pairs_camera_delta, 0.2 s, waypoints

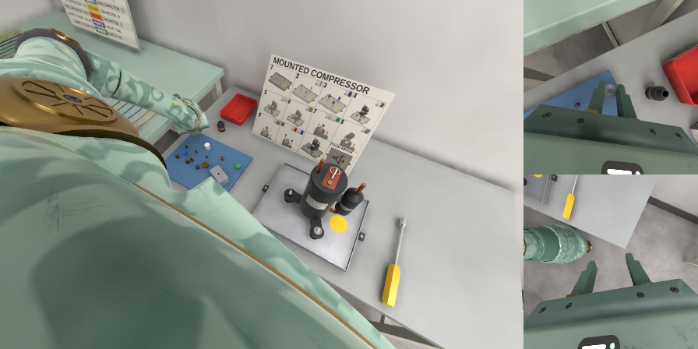R 564 353 196, -5 21 98, 99 -8 7, 52. L -263 -178 818, -18 1 98, 94 -31 17, 21. Base. Head 44 59. Camera 664, 0 -51 -86

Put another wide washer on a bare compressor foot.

R: position x=+0 y=+0 z=+0 | L: position x=+0 y=-12 z=-20 rotation rx=-0.1 ry=+0.1 rz=+0.0 grip=-21 | base forward=+0 left=+0 turn_left=+0.0 | head pan=-0.1 tilt=-0.1
